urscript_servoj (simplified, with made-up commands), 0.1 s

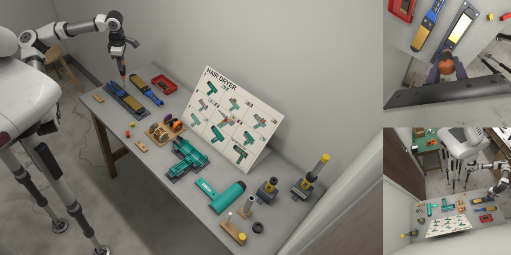R joints -53 108 68 106 67 104 2, 672 -33 211, 1 0 -100, -88 -47 -1, 31. Torso joints 508. Base. Camera -141 -793 1021, 60 27 -75, 48 -87 7
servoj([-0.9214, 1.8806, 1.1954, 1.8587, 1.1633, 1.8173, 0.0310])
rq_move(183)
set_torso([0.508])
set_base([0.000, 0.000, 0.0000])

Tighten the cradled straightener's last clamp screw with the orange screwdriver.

servoj([-0.9163, 1.8714, 1.2000, 1.8619, 1.1679, 1.8243, 0.5736])
rq_move(205)
